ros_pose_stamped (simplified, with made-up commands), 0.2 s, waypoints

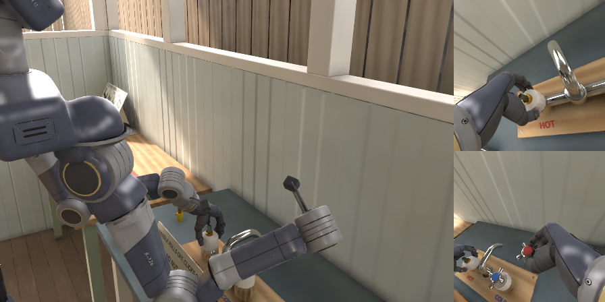R 480 -347 221, 8 71 -70, 99 -11 0, 12, tips 14 28 124, 15 65 125, 6 45 62, -10 43 55, -22 42 51. L 470 -48 81, 0 0 -100, -100 -2 0, 45, tips 15 -16 124, 24 -76 125, 6 -76 125, -10 -43 56, -22 -42 51. Base. Camera -198 -841 740, 64 69 -35, 73 -68 0
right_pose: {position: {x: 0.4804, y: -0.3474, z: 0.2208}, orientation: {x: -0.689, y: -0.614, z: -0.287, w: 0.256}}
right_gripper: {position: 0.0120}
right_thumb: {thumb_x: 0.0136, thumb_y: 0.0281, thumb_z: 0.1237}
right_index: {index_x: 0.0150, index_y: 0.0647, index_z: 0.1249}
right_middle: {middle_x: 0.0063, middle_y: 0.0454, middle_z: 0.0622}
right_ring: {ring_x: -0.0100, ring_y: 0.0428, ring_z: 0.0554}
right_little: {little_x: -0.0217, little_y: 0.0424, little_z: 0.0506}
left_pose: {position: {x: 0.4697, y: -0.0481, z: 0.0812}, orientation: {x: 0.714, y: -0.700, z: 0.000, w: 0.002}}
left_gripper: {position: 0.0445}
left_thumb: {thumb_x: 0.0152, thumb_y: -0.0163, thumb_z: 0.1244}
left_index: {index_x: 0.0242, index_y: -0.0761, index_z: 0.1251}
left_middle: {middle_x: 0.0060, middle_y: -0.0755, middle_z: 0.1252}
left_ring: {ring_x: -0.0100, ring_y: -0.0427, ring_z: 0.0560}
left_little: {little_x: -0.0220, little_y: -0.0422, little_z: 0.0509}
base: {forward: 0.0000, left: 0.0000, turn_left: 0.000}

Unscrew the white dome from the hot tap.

right_pose: {position: {x: 0.4808, y: -0.3476, z: 0.2207}, orientation: {x: -0.689, y: -0.614, z: -0.287, w: 0.257}}
right_gripper: {position: 0.0002}
right_thumb: {thumb_x: 0.0192, thumb_y: 0.0660, thumb_z: 0.1067}
right_index: {index_x: 0.0230, index_y: 0.0267, index_z: 0.1049}
right_middle: {middle_x: 0.0063, middle_y: 0.0455, middle_z: 0.0624}
right_ring: {ring_x: -0.0103, ring_y: 0.0423, ring_z: 0.0549}
right_little: {little_x: -0.0212, little_y: 0.0424, little_z: 0.0509}
left_pose: {position: {x: 0.4710, y: -0.0481, z: 0.0815}, orientation: {x: 0.789, y: -0.614, z: 0.000, w: -0.004}}
left_gripper: {position: 0.0392}
left_thumb: {thumb_x: 0.0162, thumb_y: -0.0163, thumb_z: 0.1244}
left_index: {index_x: 0.0243, index_y: -0.0771, index_z: 0.1251}
left_middle: {middle_x: 0.0060, middle_y: -0.0765, middle_z: 0.1252}
left_ring: {ring_x: -0.0101, ring_y: -0.0430, ring_z: 0.0560}
left_little: {little_x: -0.0217, little_y: -0.0422, little_z: 0.0508}
base: {forward: -0.0002, left: 0.0002, turn_left: 0.000}
